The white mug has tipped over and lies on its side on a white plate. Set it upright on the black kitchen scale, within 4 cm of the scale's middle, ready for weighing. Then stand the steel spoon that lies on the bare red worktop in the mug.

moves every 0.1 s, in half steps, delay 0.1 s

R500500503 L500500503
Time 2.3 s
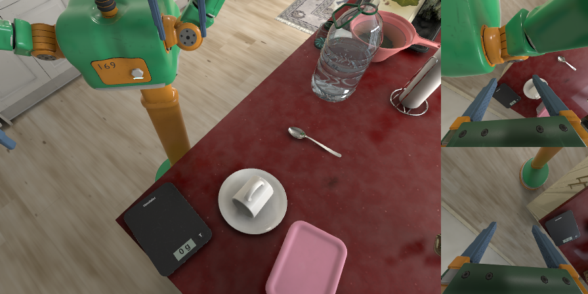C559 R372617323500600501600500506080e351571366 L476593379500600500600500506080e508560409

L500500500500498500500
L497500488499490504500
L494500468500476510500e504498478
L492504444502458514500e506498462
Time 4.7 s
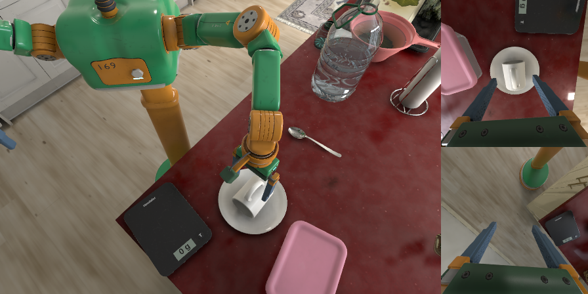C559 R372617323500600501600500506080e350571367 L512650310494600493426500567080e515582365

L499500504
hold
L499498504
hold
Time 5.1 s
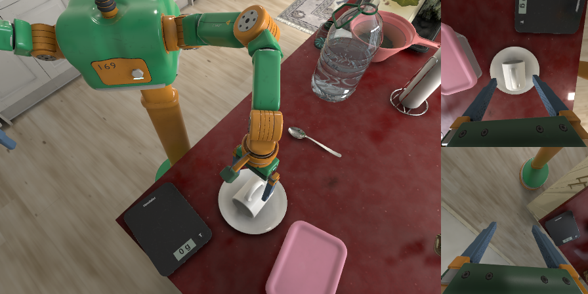C559 R373617323500600501600500506080e350571366 L512650310494600493426500567080e515582365

hold
L499512502499498502462
L499526502498498503500
L500536500496500505500
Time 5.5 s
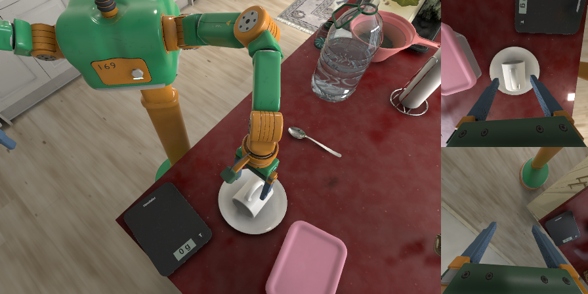C559 R372617323500600501600500506080e350571366 L512652310493600492425500566059e515582365

L502540501496500505500
L502538501
L499532502499500502500
L497520500
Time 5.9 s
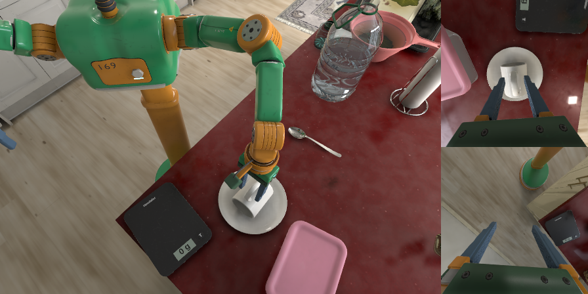C559 R373617323500600501600500506080e350571367 L513660310491599491425499566042e517586365

L499510502
hold
hold
hold
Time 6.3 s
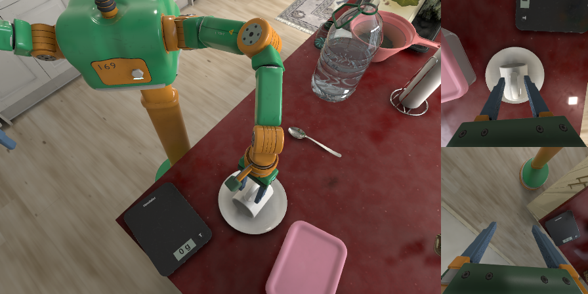C559 R373617323500600501600500506080e350571367 L512662309491599491425499566042e517587364

L498500503500500500460
L498500503500500500460
L499498502500500500464
hold
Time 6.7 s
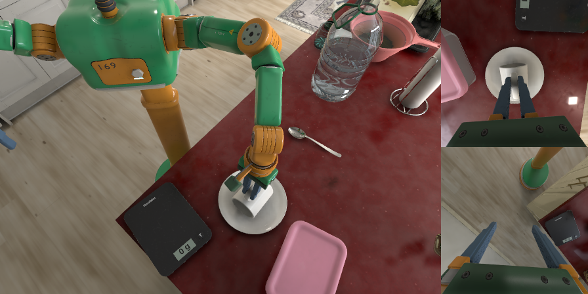C559 R373617323500600501600500506080e350571367 L512662309490599491425499566014e517587364

hold
hold
hold
hold
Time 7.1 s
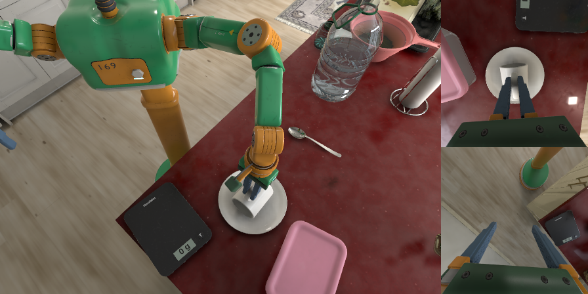C559 R373617323500600501600500506080e350571367 L512662309490599491425499566014e517587364

hold
L496496505
hold
hold
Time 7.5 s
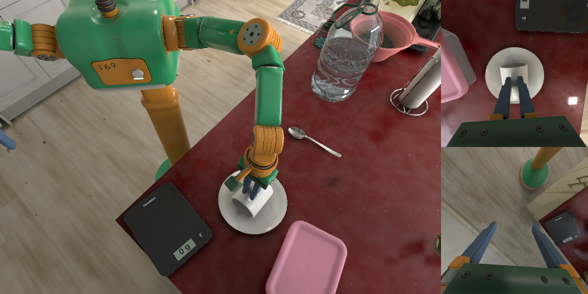C559 R373617323500600501600500506080e350571367 L512662309490599491425499566014e517587364

hold
hold
Le492494494
Le488488493
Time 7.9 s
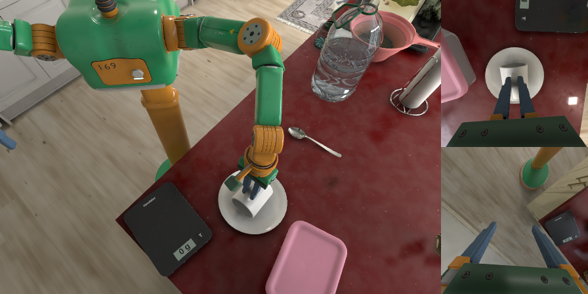C559 R373617323500600501600500506080e350571367 L512662309490599491425499566014e517587364

L499492504
L500484503
L499470504499498502500
L498454506495498504500
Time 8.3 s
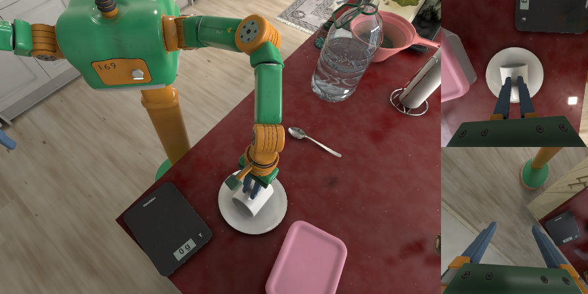C559 R373617323500600501600500506080e350571367 L512660309490599491425499566014e516585364

L495442506490500507500
L491438508483500512500
L486448509477498517500
L478464509474496521500
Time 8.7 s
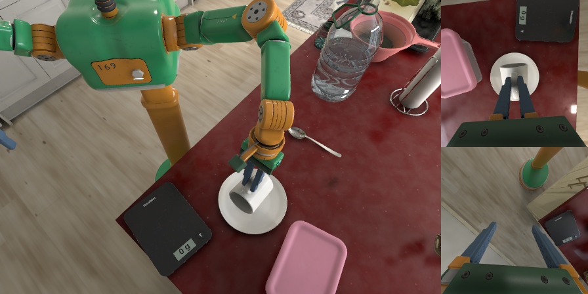C559 R373617323500600501600500506080e350571367 L511648310483596480424500565014e519581372

L470480510472496524500
L461490508472498524500
L451496505472498524500
L440498503472498524500
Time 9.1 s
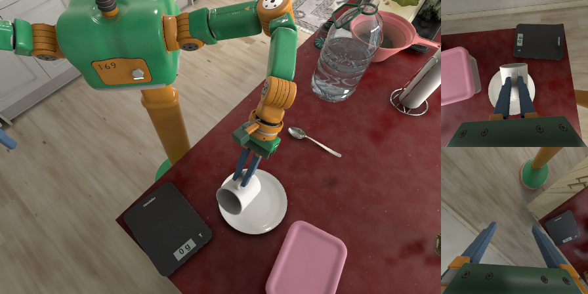C559 R373617323500600501600500506080e350571366 L505645311468585459422502563014e527587386

L432500501469498524500
L424500500469498524500
L420500500471498525500e502598524
L420502500471498525500
